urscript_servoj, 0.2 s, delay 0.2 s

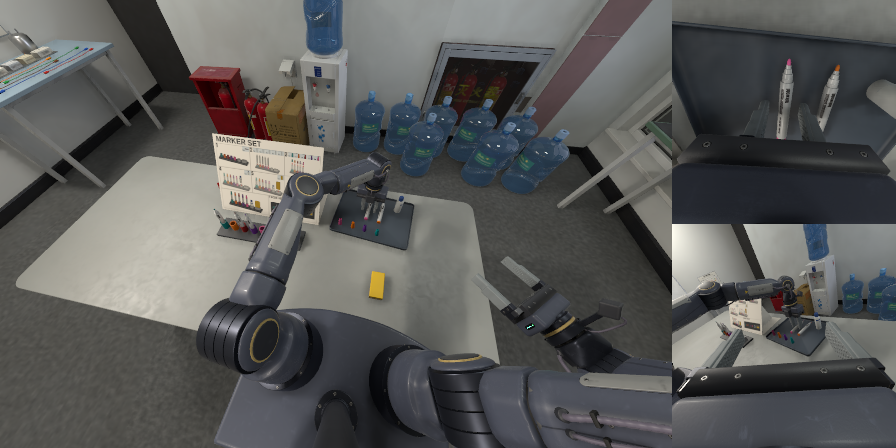R joints 68 8 0 136 65 84 33, 313 -280 287, 73 68 -11, 64 -73 -24, 110. L joints -1 89 46 37 112 -79 31, 636 23 19, -5 1 -100, -7 -100 0, 39. Torso joints 498. Base. Head 14 56. Camera 42 16 760, 54 14 -83, 24 -97 0
servoj([1.1806, 0.1422, 0.0029, 2.3706, 1.1333, 1.4600, 0.5777]) # right
rq_move(0) # right
servoj([-0.0183, 1.5576, 0.7998, 0.6471, 1.9506, -1.3827, 0.5395]) # left
rq_move(165) # left
set_torso([0.498])
set_base([0.000, 0.000, 0.0000])
set_head([0.2446, 0.9766])

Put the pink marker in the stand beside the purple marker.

servoj([-0.0220, 1.5597, 0.7999, 0.6412, 1.9512, -1.3856, 0.5383]) # left
rq_move(248) # left
set_head([0.2426, 0.9765])
